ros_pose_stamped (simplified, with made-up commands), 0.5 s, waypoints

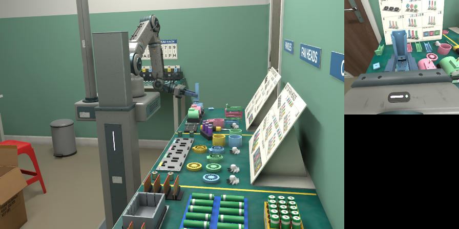R 338 -299 923, -1 -97 -26, -100 1 -1, 30. Base. Camera -1531 -552 1285, 95 20 -24, 20 -98 -4
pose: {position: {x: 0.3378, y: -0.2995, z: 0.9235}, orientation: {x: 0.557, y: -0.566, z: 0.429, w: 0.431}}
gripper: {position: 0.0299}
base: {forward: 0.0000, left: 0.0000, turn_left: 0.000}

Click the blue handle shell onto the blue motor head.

pose: {position: {x: 0.3377, y: -0.2991, z: 0.9061}, orientation: {x: 0.558, y: -0.568, z: 0.426, w: 0.429}}
gripper: {position: 0.0000}
base: {forward: 0.0001, left: 0.0000, turn_left: 0.000}
